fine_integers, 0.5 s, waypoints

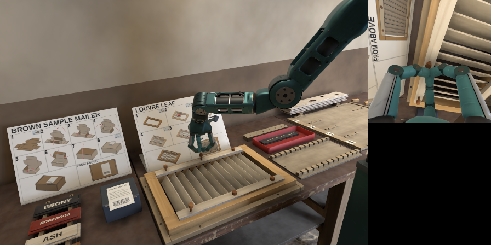R 366 386 892, 0 0 -100, -100 5 0, 0, tips 0 -8 137, 7 4 139, -7 4 139. Base. Camera -435 578 1369, 91 -15 -38, -19 -98 -8
36644,38559,89235,-21572,22793,-33,0,0,-806,13671,716,414,13868,-685,395,13865,0,0,0

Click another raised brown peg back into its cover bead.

36571,38555,86346,-21566,22800,-29,0,0,-579,13527,119,15,13450,-102,105,13483,0,-1,-1
